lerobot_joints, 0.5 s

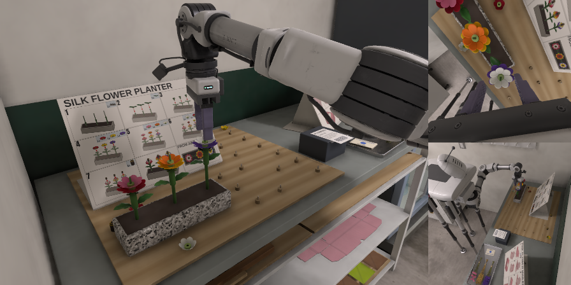R joints -100 109 75 98 69 101 107, 567 354 221, 0 0 -100, 94 -33 0, 55. Torso joints 616. Base. Camera 73 671 443, 75 -52 -40, -58 -81 -4
{"j1.pos": -99.9, "j2.pos": 108.9, "j3.pos": 75.1, "j4.pos": 98.1, "j5.pos": 68.7, "j6.pos": 101.2, "j7.pos": 106.5, "grip.pos": 50, "t1.pos": 615.9, "forward.pos": 0.0, "left.pos": 0.0, "turn_left.pos": 0.0}

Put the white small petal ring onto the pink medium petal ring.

{"j1.pos": -106.7, "j2.pos": 108.1, "j3.pos": 76.7, "j4.pos": 95.2, "j5.pos": 70.2, "j6.pos": 100.8, "j7.pos": 100.8, "grip.pos": 43, "t1.pos": 615.8, "forward.pos": 0.0, "left.pos": 0.0, "turn_left.pos": 0.0}
